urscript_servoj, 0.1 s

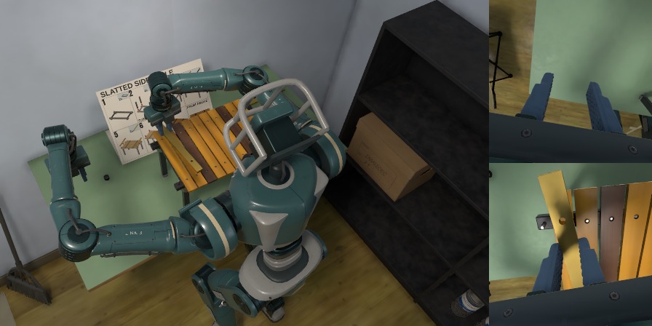R joints 103 -3 -85 66 -79 99 72, 464 81 280, 0 0 -100, -1 -100 0, 21. L joints 125 64 -116 89 -76 97 16, 459 408 273, -1 1 -100, -11 -99 -1, 42. Torso joints 368. Base. Camera -384 540 1416, 41 -42 -81, -64 -77 7
servoj([1.8057, -0.0552, -1.4822, 1.1604, -1.3870, 1.7340, 1.2519]) # right
rq_move(206) # right
servoj([2.1841, 1.1251, -2.0207, 1.5585, -1.3251, 1.6946, 0.2771]) # left
rq_move(158) # left
set_torso([0.368])
set_base([0.000, 0.000, 0.0000])

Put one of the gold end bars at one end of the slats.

servoj([1.7903, -0.1417, -1.4988, 1.1163, -1.3922, 1.6959, 1.4110]) # right
rq_move(254) # right
servoj([2.1842, 1.1244, -2.0205, 1.5587, -1.3244, 1.6946, 0.2781]) # left
